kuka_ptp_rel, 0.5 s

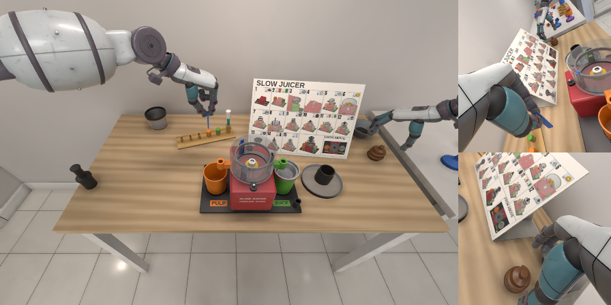R joints 71 64 -42 64 101 -65 -54, 761 -627 107, 0 2 -100, 77 64 1, 95, tips 21 0 153, 34 115 155, 9 116 155. L joints 121 45 -102 98 112 -43 -28, 748 73 246, 2 -8 -100, -34 94 -9, 0, tips 22 -48 152, 25 -67 155, 9 -56 79. Torso joints 465. Base. Head 0 48. Camera 203 0 643, 67 0 -74, 0 -100 0

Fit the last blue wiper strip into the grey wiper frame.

R: PTP_REL {A1 0.11, A2 0.06, A3 0.03, A4 0.10, A5 -0.02, A6 -0.05, A7 0.09}
R: GRIP(95.3)
L: PTP_REL {A1 5.85, A2 -4.52, A3 -0.27, A4 7.99, A5 -4.23, A6 0.71, A7 12.55}
SET_torso({t1 -0.9})
